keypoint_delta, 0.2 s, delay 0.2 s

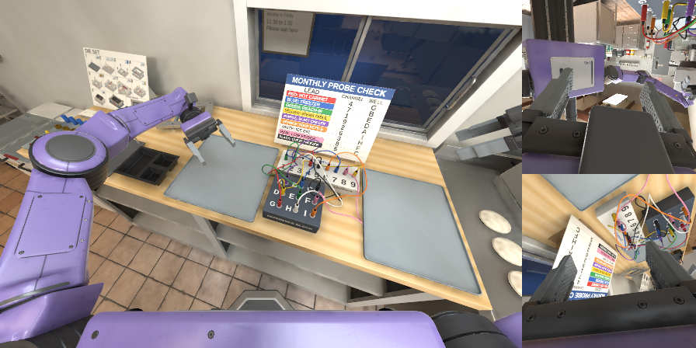R 525 311 347, -51 80 30, -61 -10 -78, 94. L -130 374 385, 61 33 -72, 79 -14 60, 94. Base. Head 0 52. Camera 594, 0 78 62, 100 0 0

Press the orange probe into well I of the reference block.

done
